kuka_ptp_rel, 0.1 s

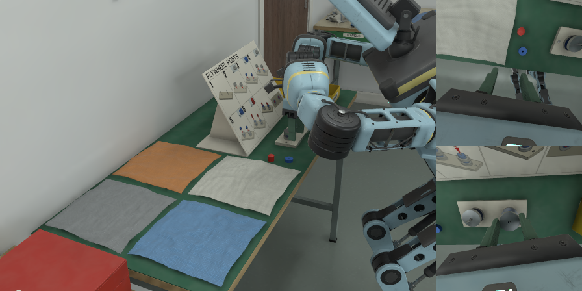R joints 124 42 -80 128 89 -99 93, 425 -160 68, 11 -3 -99, -15 -99 1, 41. L joints 132 33 -79 115 -79 100 -122, 442 114 124, 1 -1 -100, -42 -91 0, 47. Torso joints 291. Base. Camera 498 1353 721, 13 -88 -46, -99 -12 -4

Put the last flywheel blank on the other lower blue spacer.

R: PTP_REL {A1 -0.11, A2 0.01, A3 -0.06, A4 0.00, A5 -0.14, A6 0.06, A7 -0.02}
R: GRIP(36.4)
